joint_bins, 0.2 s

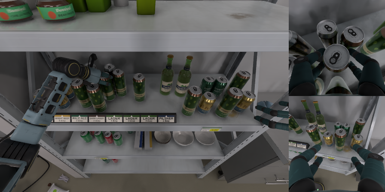R joints -8 22 57 137 68 -95 70, 397 -425 221, 83 18 -53, 20 -98 0, 76, tips 19 -46 131, 19 46 131, -19 46 131, -19 -46 131. L joints 44 30 -24 88 45 -74 87, 665 209 150, 63 -30 -72, -43 -90 0, 52, tips 19 33 130, 19 -35 131, -19 -35 131, -19 34 131. Torso joints 934. Base. Head 0 45. Camera 137 0 556, 70 0 -71, 0 -100 0

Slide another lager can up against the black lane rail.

128 128 128 128 128 128 128 174 128 128 128 128 128 128 128 128 128 128 128 128 129 128 128 128 129 126 128 85 128 128 128 128 128 128 128 128 128 128 128 128 128 128 128 128 128 128
